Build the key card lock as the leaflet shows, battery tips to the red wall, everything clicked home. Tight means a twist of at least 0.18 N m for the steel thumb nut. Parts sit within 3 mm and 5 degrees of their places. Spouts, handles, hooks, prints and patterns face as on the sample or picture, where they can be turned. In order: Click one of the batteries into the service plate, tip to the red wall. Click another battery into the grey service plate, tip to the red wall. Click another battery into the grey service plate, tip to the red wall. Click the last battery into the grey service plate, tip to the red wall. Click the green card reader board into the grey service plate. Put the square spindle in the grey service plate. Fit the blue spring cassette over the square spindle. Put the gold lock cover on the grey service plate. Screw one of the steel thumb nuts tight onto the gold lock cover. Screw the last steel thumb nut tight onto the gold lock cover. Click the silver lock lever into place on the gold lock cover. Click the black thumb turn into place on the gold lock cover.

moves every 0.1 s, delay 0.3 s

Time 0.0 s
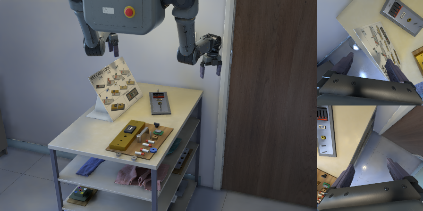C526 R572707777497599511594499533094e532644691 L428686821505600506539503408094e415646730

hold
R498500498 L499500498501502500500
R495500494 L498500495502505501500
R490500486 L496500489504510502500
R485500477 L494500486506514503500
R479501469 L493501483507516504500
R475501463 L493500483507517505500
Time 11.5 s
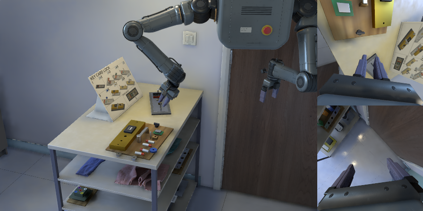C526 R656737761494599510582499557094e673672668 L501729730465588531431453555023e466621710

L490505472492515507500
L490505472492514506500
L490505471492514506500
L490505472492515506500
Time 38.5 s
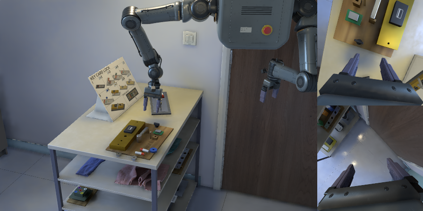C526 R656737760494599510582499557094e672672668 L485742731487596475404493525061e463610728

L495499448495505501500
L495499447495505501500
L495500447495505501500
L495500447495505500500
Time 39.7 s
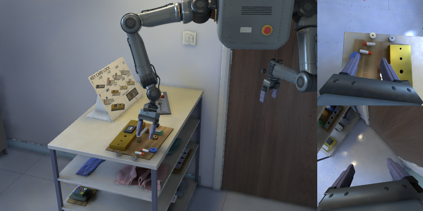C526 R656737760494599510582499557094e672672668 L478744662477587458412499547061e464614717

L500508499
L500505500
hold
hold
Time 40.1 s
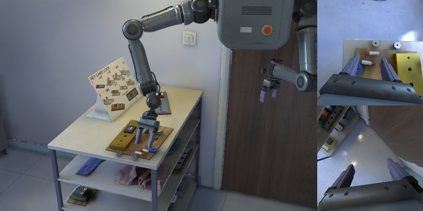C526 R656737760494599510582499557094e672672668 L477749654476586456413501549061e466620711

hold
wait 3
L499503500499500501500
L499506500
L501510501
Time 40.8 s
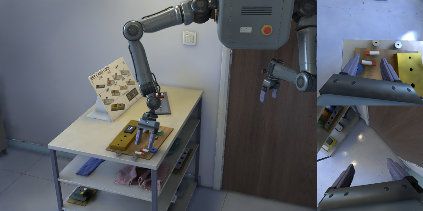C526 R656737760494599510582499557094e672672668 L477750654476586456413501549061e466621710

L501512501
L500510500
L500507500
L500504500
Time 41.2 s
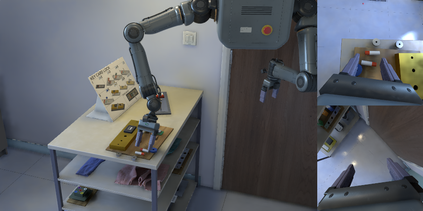C526 R656737760494599510582499557094e672672668 L477753654475586455413500549061e467624709

hold
hold
L499500500500500500484
hold
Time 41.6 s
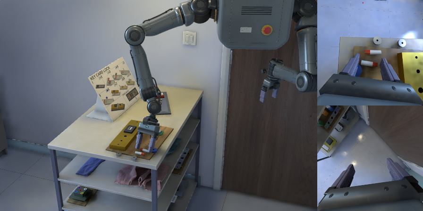C526 R656737760494599510582499557094e672672668 L477756654475586455413500549061e468626707

hold
hold
hold
hold
L500494500500500501497
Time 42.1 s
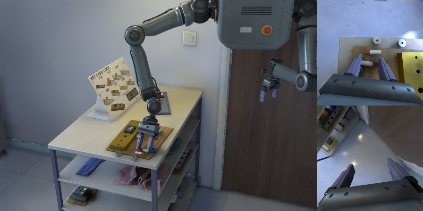C526 R656737760494599510582499557094e672672668 L477756654475586455413500549048e468626707

L500487501500499501500
L501478505501498500500
L502471513503496500500
L503472527505491502500
L505479540506486503500
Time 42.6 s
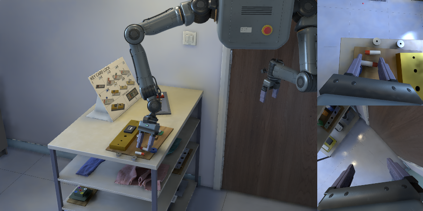C526 R656737760494599510582499557094e672672668 L477753654475586455413500549048e467624709

L507487546507484502500
L507494547508484502500
L507498546507484502500
L507501547507483502500
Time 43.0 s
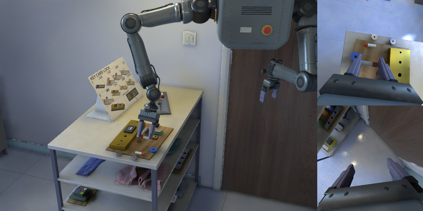C526 R656737760494599510582499557094e672672668 L478742665478588458407494537048e463613718

L507501548506483502500
L506501547506483502500
L507501547506483501500
L507500547506483500500
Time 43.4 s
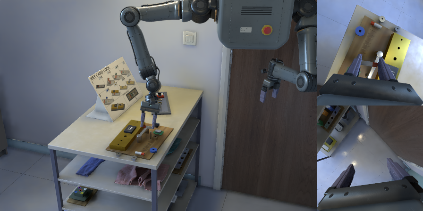C526 R656737760494599510582499557094e673672668 L482740686485592464401489511048e463606726

L507500548505483500500
L507501547505483501500
L507501547505483501500
L507501547504482500500
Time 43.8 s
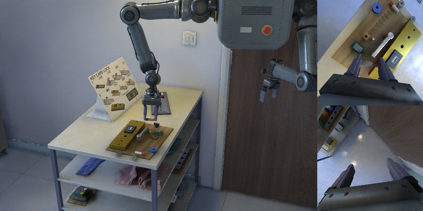C526 R656737760494599510582499557094e673672668 L485741707493595469402487484048e463603729

L506500547504482499500
L506500547504483499500
L507500547504483499500
L508501547503482499500
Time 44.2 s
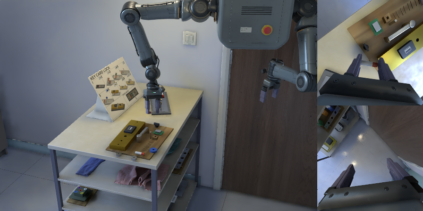C526 R656737760494599510582499557094e673672668 L488741729499597475410488457048e463604730

L507501547503482499500
L507500548503482498500
L506500548502483498500
L506500547502483498500
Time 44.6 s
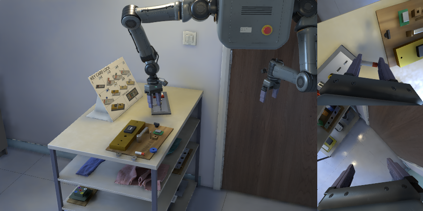C526 R656737760494599510582499557094e673672668 L491741749507598481425493434048e463610729

L507500547502482498500
L507500547501482498500e510527511
L507500548501482497500
L507500548501483496500
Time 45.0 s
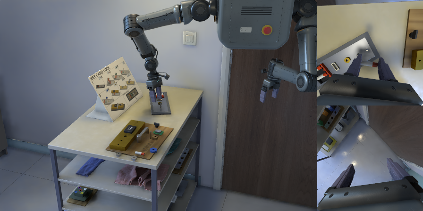C526 R656737760494599510582499557094e673672668 L494741771514598488445497416048e466621730

L507500547500483496500
L507501547500482497500
L507504547500482497500
L506507546500483496500
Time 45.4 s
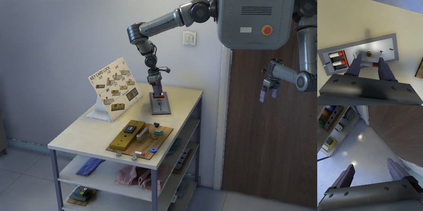C526 R656737760494599510582499557094e673672668 L498741792522597494471500404048e471633736

L505513538500487496500
L504518527500490498500
L502518513500495499500
L500514503
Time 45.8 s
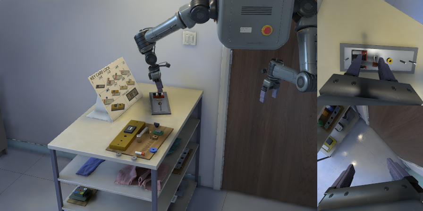C526 R656737760494599510582499557094e673672668 L501742813529596500497501400048e480643747

L498508500
L499504500
L500502500
hold
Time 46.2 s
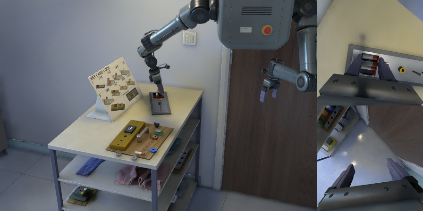C526 R656737760494599510582499557094e673672668 L502750820531595502506500400048e488649755

hold
hold
hold
L499502500
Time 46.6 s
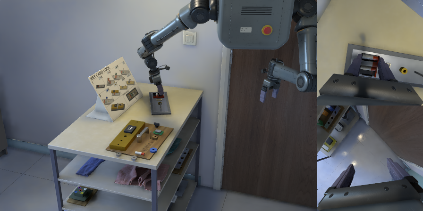C526 R656737760494599510582499557094e673672668 L502751820531595502506500400048e488649755

L499505500499500500500
L500505500e506505502
L500504500500500500507e505506499
hold
L500501500
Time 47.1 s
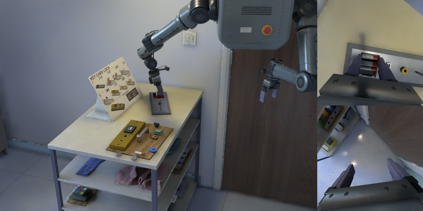C526 R656737760494599510582499557094e673673668 L502752820531595502506500400048e490650756

hold
hold
hold
hold
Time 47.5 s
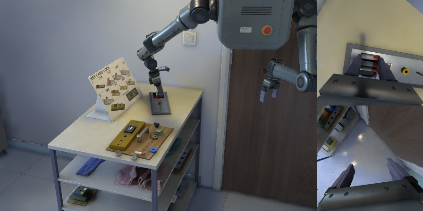C526 R656737760494599510582499557094e673673668 L502753820531595502506500400055e490651756

L500497500
L500494500
L499493500
L500494500
hold
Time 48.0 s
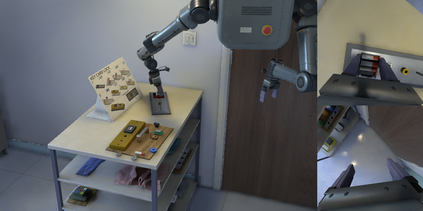C526 R656737760494599510582499557094e673673668 L502752820531595502506500400055e490650755

hold
L500500500500500500469
hold
hold
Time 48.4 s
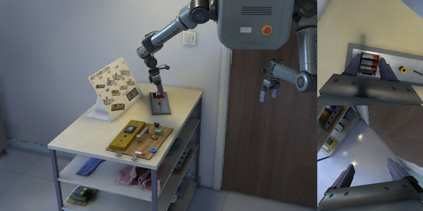C526 R656737760494599510582499557094e673673668 L502750820531595502506500400055e489650755

hold
hold
hold
hold
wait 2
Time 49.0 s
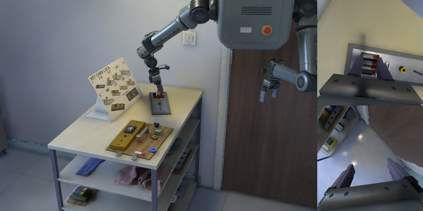C526 R656737760494599510582499557094e673673668 L502750820531595502506500400032e489650755

L500502500
L500505500
L501506499
L501506499
L501507499
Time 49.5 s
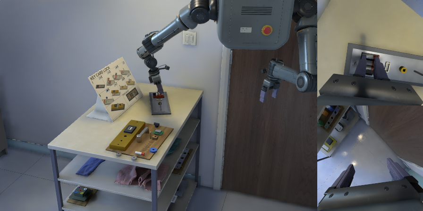C526 R656737760494599510582499557094e673673668 L502751820531595502506500400024e489650755

L502507498
hold
hold
hold
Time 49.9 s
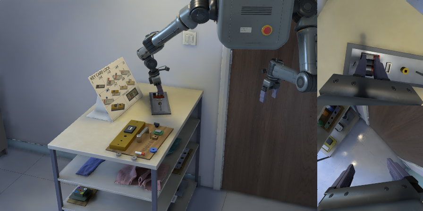C526 R656737761494599510582499557094e673672668 L502752820531595502506500400024e490651755

L502500498
L502494497
L500483491500502501500
L496475483500506502540
L493478468500511502540
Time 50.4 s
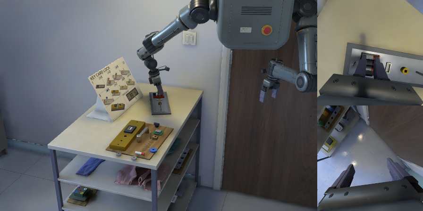C526 R656737761494599510582499557094e673673668 L502752820531595502506500400024e490651755

L492485456500515503540
L492492449500516503540
L492496448500517503535
L491499448499518503500
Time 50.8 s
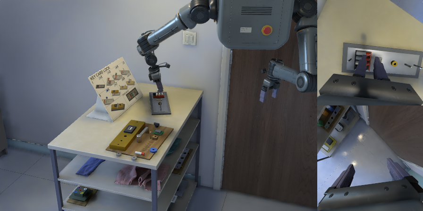C526 R656737761494599510582499557094e673673668 L500744812528596499497500400024e482646746

L491500449499517503500
L492500448499517502500
L492500447498518502500
L491500448498518502500
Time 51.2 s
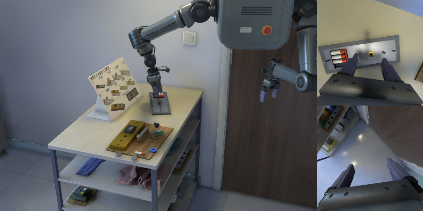C526 R656737760494599510582499557094e673673668 L496741788522597493471499404067e471635732

L491500449498517502500
L491500448497517501500
L491500448497517501500
L491500449497517501500
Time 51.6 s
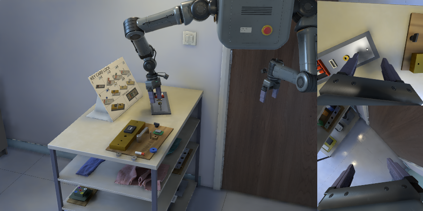C526 R656737760494599510582499557094e673673668 L493741765515598485446496416067e465620727

L491499449497517501500
L491499448497517500500
L491500448496517500500
L491500448495517500500
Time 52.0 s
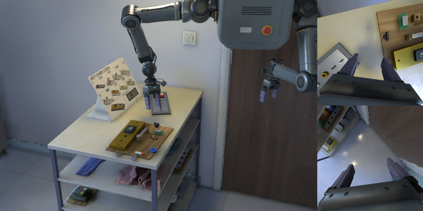C526 R656737760494599510582499557094e673673668 L488741742508597478426491433067e463607729

L492500448495518499500
L492499448495517499500
L491499448495517499500
L491500448495517498500
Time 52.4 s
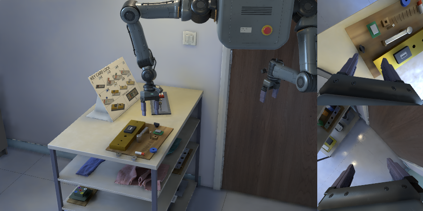C526 R656737760494599510582499557094e673673668 L484741719501596471411488455067e463602731

L491500448495516498500
L491499449494516498500
L492499449494517498500
L492500448494516497500
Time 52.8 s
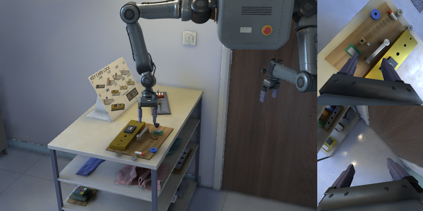C526 R656737760494599510582499557094e673673668 L480741696495593464402488482067e463603729

L491500448493516497500
L491502449493516497500
L492506452493515497500
L494511458494512497500e505520478
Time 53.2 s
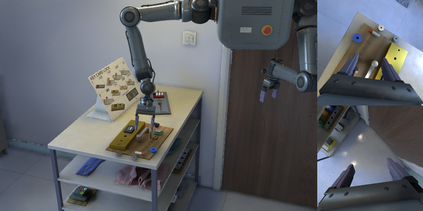C526 R656737760494599510582499557094e673673668 L476741673489590458401491507067e463607723

L495515469496509498500
L497515484498506499500
L499511493
L500508499499500500500
